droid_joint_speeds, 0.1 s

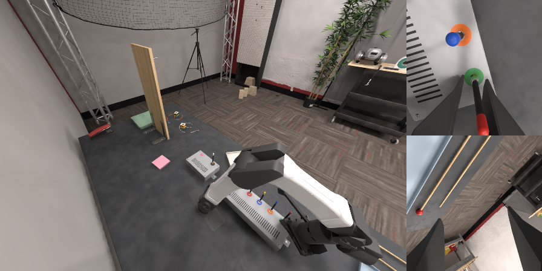R joints -9 -27 125 35 81 30, 363 -299 176, 74 4 -67, 37 81 46, 75. L joints 61 22 95 71 100 -48, 260 63 62, 9 20 -98, 94 -35 2, 24. Camera -112 70 656, 44 63 -64, 82 -57 0

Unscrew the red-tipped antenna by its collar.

[0.00, 0.00, 0.00, 0.00, 0.00, 0.00, 0.00, 0.18, -0.59, 0.79, -0.51, 0.14, -1.75, 0.68]
